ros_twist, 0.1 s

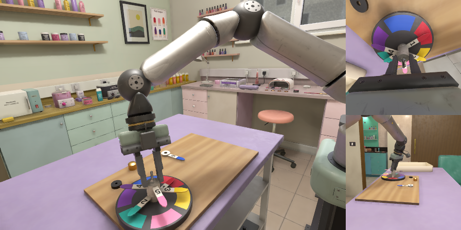R 439 -375 79, 12 28 -95, -92 40 0, 28. Camera 673 -68 351, -69 -66 -30, -68 73 -6

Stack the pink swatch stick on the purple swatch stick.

twist: {linear: {x: 0.002, y: 0.001, z: -0.003}, angular: {x: 0.00, y: 0.00, z: 0.00}}
gripper: {position: 0.044}
